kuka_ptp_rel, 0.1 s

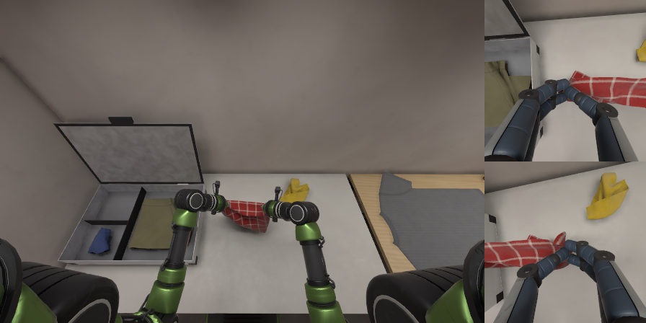R joints -6 -18 126 38 -76 92, 441 -124 256, 45 0 -89, -7 -100 -4, 0, tips 0 -2 145, 12 7 147, -12 9 144. L joints -9 -11 122 36 -86 87, 462 102 260, 44 0 -90, -14 -99 -7, 0, tips 0 8 145, 12 -3 146, -12 -3 146. Torso joints 813. Base. Head 0 52. Camera 107 0 1012, 62 0 -79, 0 -100 0

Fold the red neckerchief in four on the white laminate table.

R: PTP_REL {A1 0.04, A2 1.54, A3 0.11, A4 -0.20, A5 0.08, A6 0.78}
R: GRIP(0.2)
L: PTP_REL {A1 0.60, A2 0.97, A3 0.43, A4 0.12, A5 0.06, A6 0.68}
